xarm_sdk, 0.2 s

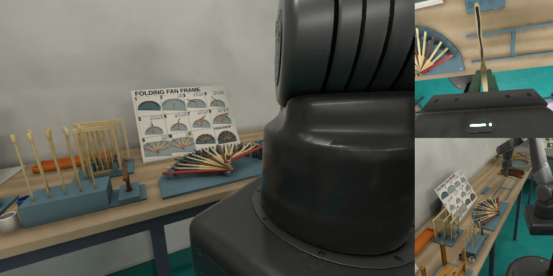R 277 -463 202, 0 0 -100, -41 -91 0, 13. Base. Camera -1 232 266, 72 -64 -27, -67 -74 -6
arm.set_servo_cartesian([276.8, -462.7, 201.6, -179.9, 0.0, -24.2])
arm.set_gripper_position(102)
base.move(0.0, 0.0, 0.0)

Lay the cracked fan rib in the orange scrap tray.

arm.set_servo_cartesian([276.9, -462.6, 202.2, -179.9, 0.0, -24.2])
arm.set_gripper_position(67)
base.move(24.9, 56.7, -0.6)
